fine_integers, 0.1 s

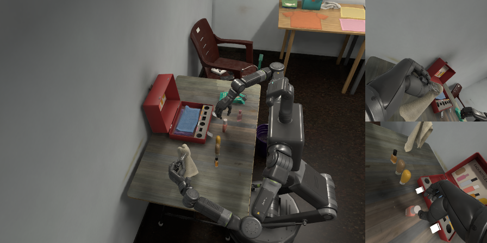R 365 -266 884, -3 2 -100, 75 66 -1, 43, tips 15 17 124, 20 75 125, 4 75 125, -12 76 122, -28 78 109. L 538 244 986, -1 -100 -7, -100 1 0, 13, tips 15 -32 124, 21 -56 125, 3 -63 125, -13 -54 121, -28 -55 109. Base. Camera 248 1167 2257, 19 -68 -71, -97 -23 -4
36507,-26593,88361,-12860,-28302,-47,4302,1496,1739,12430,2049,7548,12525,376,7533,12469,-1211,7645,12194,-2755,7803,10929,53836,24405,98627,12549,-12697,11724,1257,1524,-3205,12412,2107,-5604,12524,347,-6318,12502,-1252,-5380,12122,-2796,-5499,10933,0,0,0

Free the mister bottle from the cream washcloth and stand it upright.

37190,-25448,89781,-13875,-27907,-104,4364,1506,1734,12431,2046,7592,12519,376,7525,12472,-1206,7690,12187,-2725,7788,10932,54125,21872,98694,12774,-12846,11538,0,1540,-5615,11505,2050,-4841,12240,432,-4794,11822,-1253,-5458,12117,-2789,-5496,10934,4,17,0
